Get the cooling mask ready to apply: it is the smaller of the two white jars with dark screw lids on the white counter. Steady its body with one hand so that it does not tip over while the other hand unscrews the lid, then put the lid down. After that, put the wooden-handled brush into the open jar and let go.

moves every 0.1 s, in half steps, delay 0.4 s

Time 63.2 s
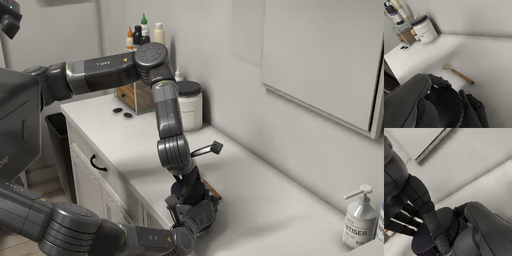C526 R499693532468521592594491534096t510486622i524600626m505598626r487597622l472604602e443646436 L503684531521598504508502400079t475493615i528404627m513395625r492392620l473400604e474606569

Rr500497500 L498508489496474500500
R493506519 L499508490496468500500
L500508488494464501500
Rr500501500 L500508488493464500500t537455505r497508502l499505503
R495506518 L500508488494464498500
L499508487494464498500
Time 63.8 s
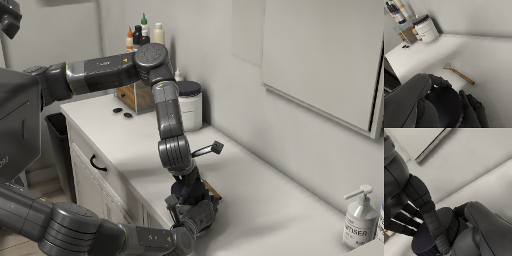C526 R499693532468522592594491534096t510486622i524600626m505598626r488597622l472604602e443646436 L503684531521598505511503401078t473493614i529404627m513395625r491391620l473399604e474606568

Rr500497500 L499508487r497508502l499505502
hold
Rr500499500
Rt506560499r500502500
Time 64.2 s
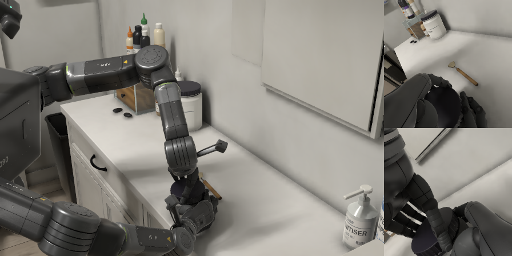C526 R499693532468522592594491534096t510486622i524600626m505598626r488598622l472604602e443646436 L503684531520598508523503403077t472492614i529405627m513395625r491391620l473398604e474608567

L499508487496482500500
R493504519 L499508490496478500500t534454503r498507502l500505503
R492504516r500496501 L499508490496474500500
R490504515 L500510493497476498500t524451498m495523501r500510502l501503501
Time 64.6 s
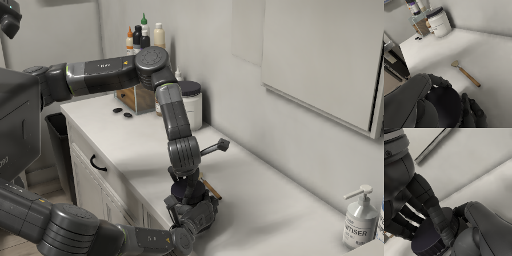C526 R499693532470521593594491532096t511486622i524600626m505598626r488597622l472604602e442646435 L503684531520598508527502404079t476493616i529403626m513394625r490391620l473399604e474608567

R491504514 L499510494497478498500
R493504512 L500510496498480499500l501500500
R492502509 L500510496499482497500t518450496i495534503r501509502
R492502509 L502510494499488497500
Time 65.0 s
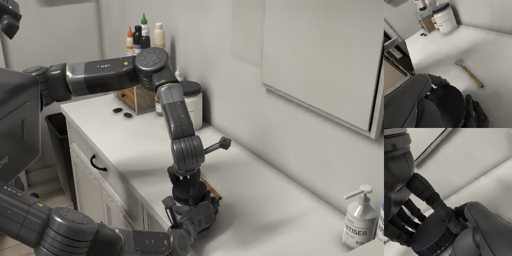C526 R500693532474520594595490528096t513487622i523601626m504598626r488597622l472604602e441648434 L502684531518598509538501407086t493496622i526397625m509392624r487393621l472404606e474609567

hold
hold
R498502503t500560499m501487500 L494504501e500494496
R503502499 L486500508t509461499i496526504m498518501r501506501l500501500e497484508
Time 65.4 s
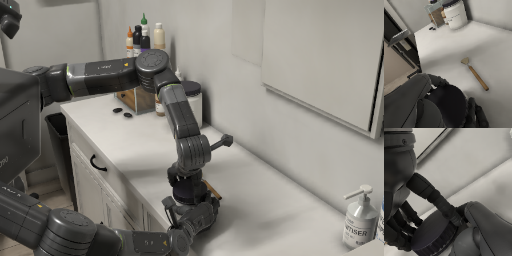C526 R500693532475520595596490528096t514487622i523600626m504598626r487596622l472604602e441649434 L502684532518598510548500412088t501498624i525396625m507393624r486396621l472404607e475610567

L487500509t501486501i499508502m499505500r500501500l500501500e498490506
R504500498 Lt495498500i501499500m500498500r500497500l500499500
L494498501t495498500i501497500m500496499r500495500l500498499
Rt499560499r501499500 Lt496497500i500497499m500496498r500496500l500497499
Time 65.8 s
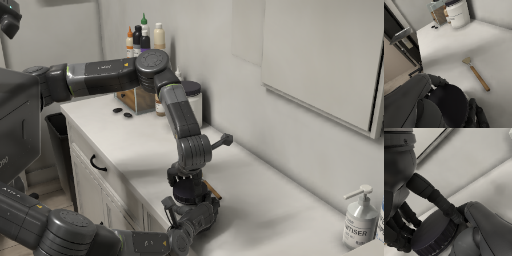C526 R500693532475520595596490528096t515487622i523600626m504598626r487596622l472604602e441649434 L501684532518598510549500413089t506499625i525396625m507394625r486398622l472404607e474608568

R503500495 Lt497497500i500498499m500496498r500497499l500497499
Lt497498500i500496499m500496498r500496498l500497499
Lt496498499m500498499
Lt496497500m500501501
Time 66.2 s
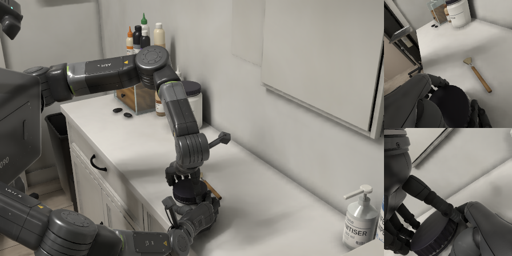C526 R500693532475520595596490528096t514487622i523600626m504598626r487596622l472604602e441649434 L501684533519598510549499413096t505504624i526394624m507392624r486395622l472404606e474608568

Lt496496500m500503502
Rt498560498r500498500 Lm500504502
Lt497495500
Lt497495500
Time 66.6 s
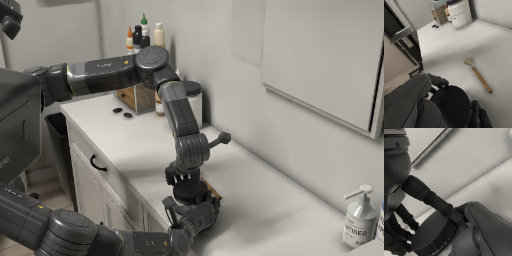C526 R501693532475520595596490527096t514487622i523600626m504598626r488596622l472604602e441649434 L501684533519598510550500413096t504505623i526391623m507388622r486391620l472400605e474608568

Rm502486500r500501500 Lt497495500
hold
Rr500499500 Lt498495501
Rt498560498r500496500
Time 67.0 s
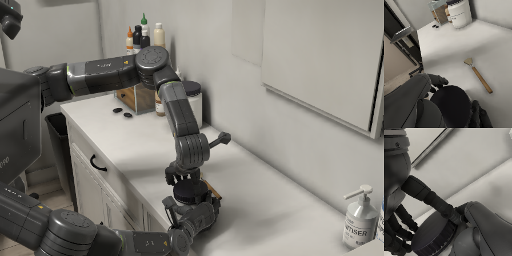C526 R501693532475520595596490527096t513487622i523600626m504598626r488596622l472604602e441649434 L501684533518598510550500413096t502504623i526390623m507392624r486390620l472400605e474608568

hold
Rr500501500
Rr500503500 Lt498494500
hold
Rr500495500
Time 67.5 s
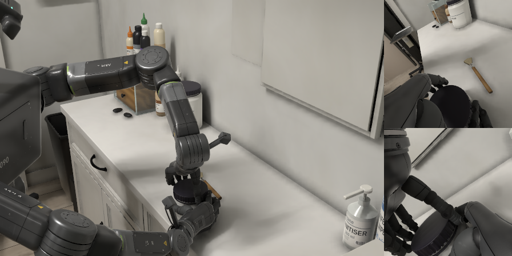C526 R501693532475520595596490527096t513487622i523600626m504598626r488596622l472604602e441649434 L501684533519598510550500413096t502504624i526390623m507392624r486390620l472400605e474608568

Lt498495501
hold
Rt497560498r500504500 Lt498494501
hold
Rm502486500r500502500
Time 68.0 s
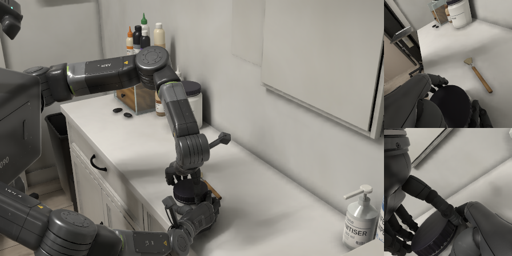C526 R501693532475520595596490527096t513487622i523600626m504598626r487596622l472604602e441649434 L501684533518598510550500413096t502503623i526390623m507392624r486390620l472400605e474608568

Rr500493501
hold
hold
Rr500499500
hold
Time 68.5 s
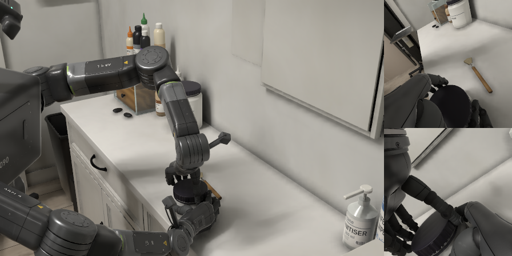C526 R500693532475520595596491527096t513487622i523600626m504598626r487597622l472604602e441649434 L501684533519598510550500413096t502503624i526390623m507392624r486390620l472400605e474608568

hold
hold
hold
hold
Lt498494501
hold
Lt498493501
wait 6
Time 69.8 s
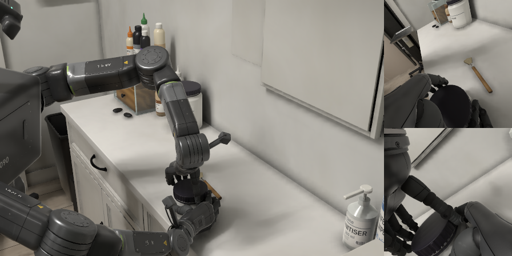C526 R500693532475520595596491527096t513487622i523600626m504598626r487597622l472604602e441649434 L501684533519598510550500413096t502503624i526390623m507392624r486390620l472400605e474608568

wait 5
L494500501501502503500
L496498502497510508500t498494500
L496498502495518516500
L497496501493522519500t498495500
L496496500493522519500
L496496500492520516500t497494500
L496496500493522515500
L497494501496538510500
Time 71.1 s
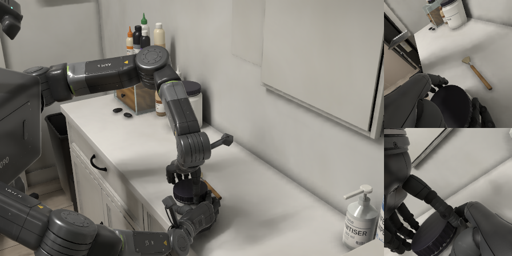C526 R500693532475520595596490527096t513487622i523600626m504598626r487597622l472604602e441649434 L500684533510599506541501409096t503503624i526390623m507392624r486390620l472400605e474608569

L497494501500556504500t497494501
L497494501500574500500t496493501
L496496500500588500500
L497498501500594500500t497493501e488468537
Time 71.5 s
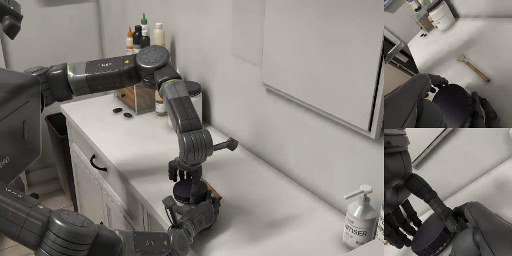C526 R501693532475520595596490527096t513487622i523600626m504598626r487597622l472604602e441649434 L500684533500600501523501403096t503503623i526390623m507392624r486390620l472400605e474608571

L497498501500594500500
L496498502500592500500
Ri496474503m503486500r501497500 L496498502500592500500t511502501i495505502m497502501r502502501l500502501
L498498503501582498500t512504501i495510503m497508501r502508502l500503501
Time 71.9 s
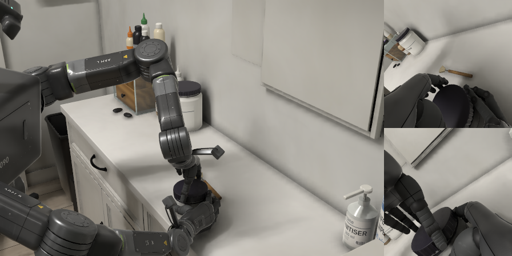C526 R501693532475520595596491527096t513487622i523600626m504598626r487597622l472604602e441649434 L500684532500600500465500406096t502503624i526390623m507392624r486390620l472400605e472603576

L499498502501568498500t510504500i496513502m498511501r501511502
Rr500501500 L498498499500540500500t503489502i499504501m499501500r500505501l500496498
L498498496500516500500t499463503i500510503m500502501
Rr500499500 Lt498442498i501521504m501507501
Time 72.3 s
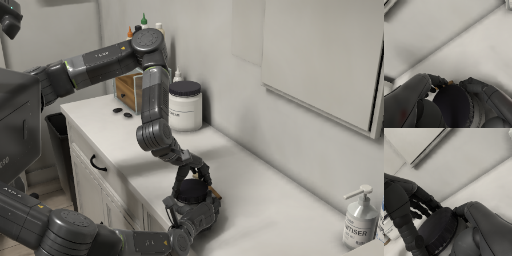C526 R501693532475520595596491527096t513487622i523600626m504598626r488596622l472604602e441649434 L500684533500600500417500445096t512506624i522395624m505395625r487393621l472402606e469599588

R497502498t497559498i497474503m503485500r500495500 Lt498443496i501529504m501513501
L502498501t498448493i500533504m501517500l500501500
Rr501500500 L505498503501498498500i500534504
Rr500503500 L505496503501492498500t497449493
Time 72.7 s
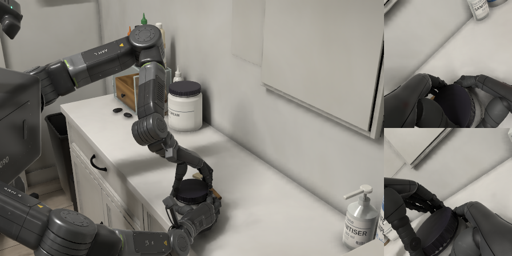C526 R501693532476520595596491526096t513488622i522601626m504599626r487598622l472604602e441649434 L499683532500600500408500460091t517501626i520394624m504396626r487398622l472398604e467599592

L504496505501480498500t498448493m501516501
Rr500496501 L502496504501464498500
Rt497558498r500492501 L502496504500440500500i499530504e514500455
L502496504500418500500
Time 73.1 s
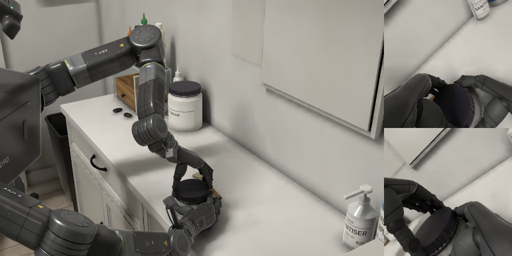C526 R501693532476520595596491526096t513488622i522601626m504599626r488598622l472604602e441649434 L499684532500600500409500458089t515501626i521396625m504397625r487398622l472400604e468599591

Rr500496500 L501496503501408498500t505447494
Ri498473503r500498500 L500496504503406499500
L500496504502408501500
Rr500499500 L498498503500408500500t507448494m498517500
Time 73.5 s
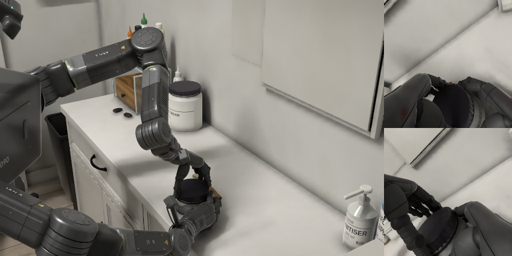C526 R501693532475520595596491527096t513488622i522601626m504599626r487597622l472604602e441648435 L500683532500600499432500426089t510501625i523397625m506396626r487398622l472399604e470599583

L498498503500406500500
L498498503500410500500t506460499i498523504m498513501l500501501
L498498503499428502500t501487501i499508502m500504500l500500501e504514486
L496496502499450502500t498500500i501500500m501499500l500499500e500490486
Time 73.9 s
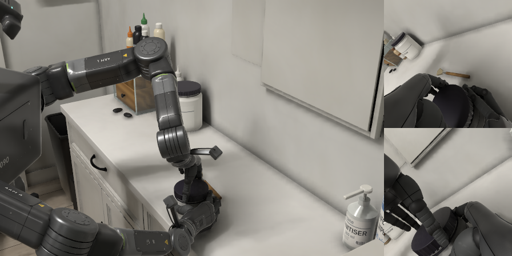C526 R501693533475520595596491528096t512487622i523601626m505599626r487597622l472604602e441648435 L500683532501600500492500400089t510501625i523396625m506396626r487398622l472399604e473605574

Lt498501500i501499500m501498500r500498500l500498498
L496496500500496500500t499500500i500498499m500497499r500497500l500498499
L497498501500518500500t500499500i500498499m500497499r500497500l500496498
L498498499500536500500t501503499i499496498m499496498r500495499l500493496
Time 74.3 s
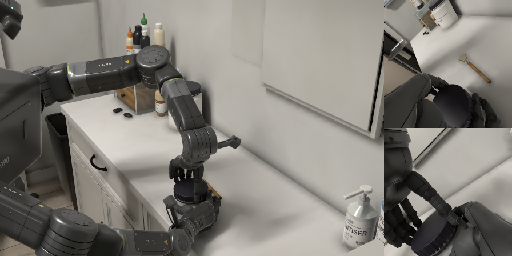C526 R501693532475520595596491528096t512487622i524600626m505599626r487597622l472604602e441648434 L500683533500600500542500409092t511503625i523396625m506396626r487398622l472399604e474607570

L498498499500560500500t503506498i499495498m499498499l500493496
L498496499500582500500t504508498i498495497m498500500r500497499
L498496499500592500500
Rt499558499m501485500 L498498499500592500500t502503499i499498499m499500500l499500500
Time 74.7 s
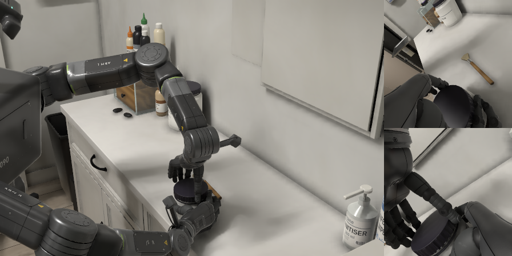C526 R501693532475520595596491527096t512487622i524601626m505599626r487597622l472604602e441649434 L500683533500600500532500405096t511507624i523395625m506392624r487394622l472396602e474606570

L498498499500594500500l499501501
L498498499500594500500
L498498499500592500500
L498498499500588500500t500497501i500503501m500503501r500503501l500503502
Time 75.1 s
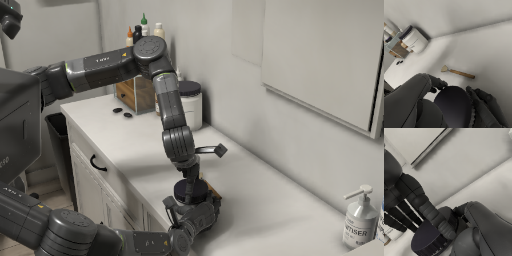C526 R501693532475520595596490527096t512487622i524601626m505599626r487597622l472604602e441649434 L500683533500600500470500404096t515515622i521394624m504392624r487391621l472393600e472601575

L497498501500570500500t500492503i500506501m500508501r500509501l501507504
L497496501498548499500t500489502m500512501r500512501l501508505e485516554
Rt500558499i496473503 L497498498498526499500t500491501i501497499m500506500r500505500l500504502
Lt500499500i501497499m500501500r500503500l500502501
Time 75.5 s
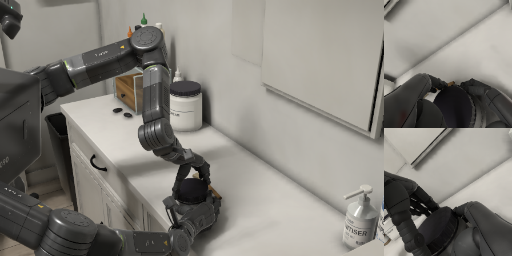C526 R501693532475520595596490527096t512487622i523601626m505599626r487597622l472604602e441649434 L500683533500600501417500444096t515514622i521396625m504392624r487392621l472395602e469598587

Lt500479504i501509503m500504501
L499496497t501458502i500522504m500510501
Lt502441495i500531503m500516500
L501500498500496500500i500532503
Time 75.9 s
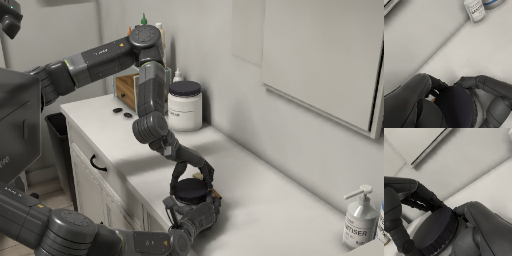C526 R501693532475520595596490527096t512487622i523601626m505599626r487597622l472604602e441649434 L500683533500600500406500465094t516508623i520397625m504401625r487401622l472402605e467600594

L502500497501492498500t503444493m500517499r500501500l500501500
L502500497501478498500
R497502498 L501500498501462498500i499533503m500518499
L501500498501438498500
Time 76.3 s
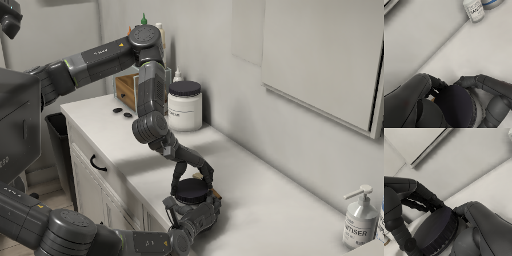C526 R501693532476520595596490527096t513487622i523601626m504599626r487597622l472604602e441649434 L500683533500600500407499464089t515504625i520399626m504401626r487403622l472402606e467599594

L501500498501418498500
L501500498501406498500t508445494
L500500500500404500500
L500500500500404500500
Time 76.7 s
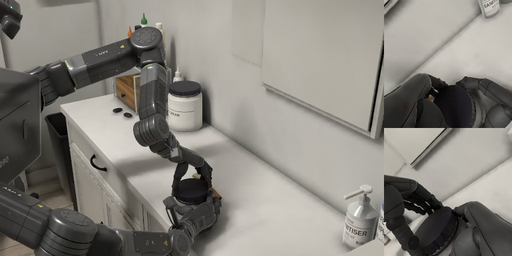C526 R501693532475520595596491527096t513487622i523601626m504599626r487597622l472604602e441649434 L500683533500600500419500441089t512503625i520398626m505401625r487403622l472403606e469601588

L498502499502404501500e510512450
L498502499502404501500e507502452
L498500499502408501500t505458499i499525504m500514500l500501501
L498500499500424500500t501486502i500508502m500505500l500500501
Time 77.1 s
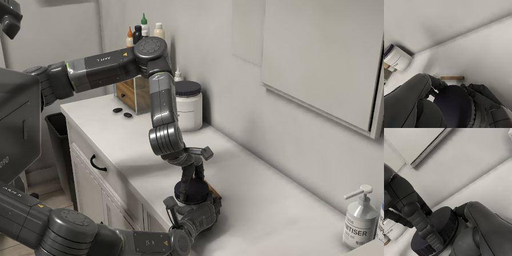C526 R501693532475520595596491527096t513487622i523601626m504599626r487597622l472604602e441649434 L500683532500600499474499404089t513503625i520398625m504400625r487403622l472403606e473606577

L499500502500448500500t499500500i501500500m500499500r500499500l500499500
Lt499501500i500499500r500498500
L498500499502498501500t500501500m500498500r500497500l500497498
L497500498502518501500t501501500i499498499m500498500r500497500l500497498
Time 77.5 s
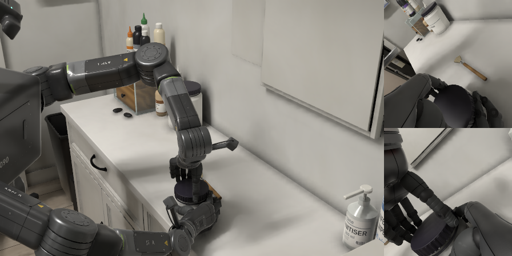C526 R501693532475520595596491527096t513487622i523601626m504599626r487597622l472604602e441649434 L500683532500600500535500406091t514504625i520397625m504400625r487403622l472403606e474607571

L497498498500536500500t502505498i500495497m500493499r500493500l500495497
L498498499500560500500t502507498i501494497r500491499l499493496
L500496500501580498500l499493496
L498498499501592498500i501500500r500496499l499491495
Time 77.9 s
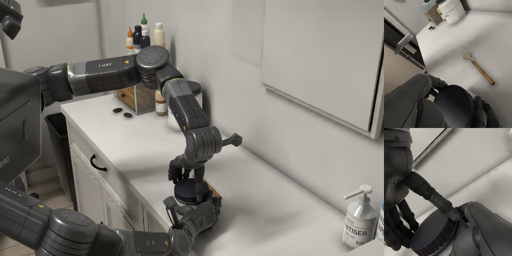C526 R501693532475520595596490527096t513487622i523601626m504599626r487597622l472604602e441649434 L500683532500600500539500408096t513507624i520395624m505398625r487401622l473403606e474608570

L497498501500594500500e490470531
L497498501500592500500m499500500l500496497
L498496499500592500500i500501501l500499499
L498496499500592500500
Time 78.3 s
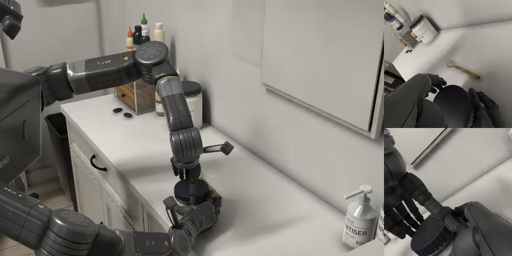C526 R501693532475520595596490527096t512487622i523601626m504599626r487597622l472604602e441649434 L500683532500600500486500401096t515514622i521390622m505392624r487392621l473398604e473604574

L498498499500590500500t500496501i500501501m500503501r500504501l500501501
L497498501500572500500t500491502i500506503m500509501r500509501l500506504
L497498501500548500500t500489502i500512503m500512501r500512501l500508505
L498498499500522500500t500497501i500504501m501500500r500503500l500504502e494514525
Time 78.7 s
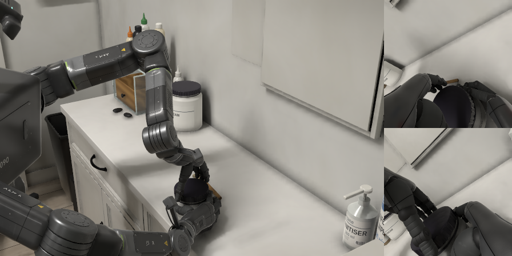C526 R501693532475520595596490527096t513487622i523601626m504599626r487597622l472604602e441649434 L500683532500600500427500432096t515514622i521391623m504392624r487391621l472394601e470599584

L498498499500500500500t500480504i500508502m500501501
L497500498500480500500t500456501i499518503m500506501
L497500498500462500500t502443496i499526503m500513500
L498502499500436500500t504446496m500511500
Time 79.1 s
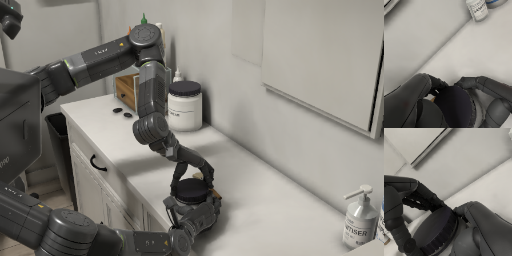C526 R501693532475520595596490527096t512487622i523601626m504599626r487597622l472604602e441649434 L500683533500600500407500464094t516508624i521399626m504400626r487401622l472401605e467599593

L499502502500416500500t505444495i498531503m501516499r500504500l499500500
L499502502500406500500e520512435
L497504501502404501500t506444495
L497504501502402501500i497531503
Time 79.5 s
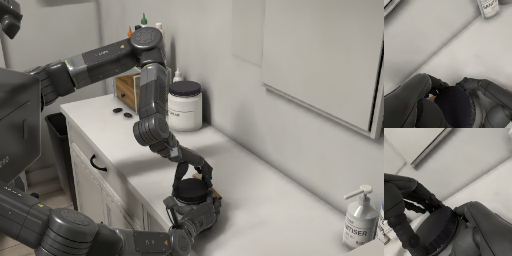C526 R501693532475520595596491527096t513487622i523601626m504599626r487597622l472604602e441648434 L500682532500600500419500441090t513503625i522398625m503399626r487399622l473403606e469601588

L496504500502404501500
L496504500500404500500e508518460
L496504500500406500500
L497502498500426500500
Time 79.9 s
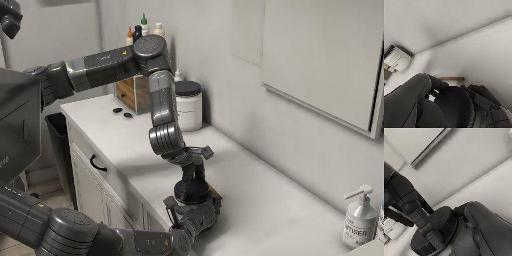C526 R501693532475520595596491527096t513487622i523601626m504599626r487597622l472604602e441648435 L500682533500600500474500404090t513504625i523399626m504400626r487402622l472405607e473604576

L497502498501448503500t506444495i497531503m501515500
L497498498499472502500e502500489
L497494498500488500500
Rt498557499m501484500r501499500 L497494498
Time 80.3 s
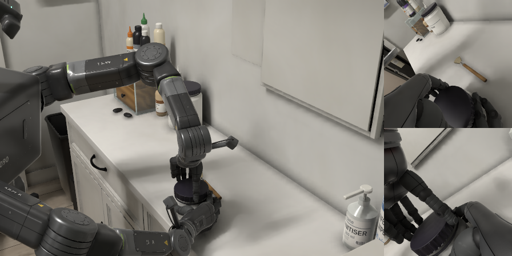C526 R501693532475520595596491527096t513487622i523601626m504599626r487597622l472604602e441648434 L500682533501600500535500406090t514504625i522399626m504400626r487402622l472405607e474607571

L497494498
hold
hold
L498486499
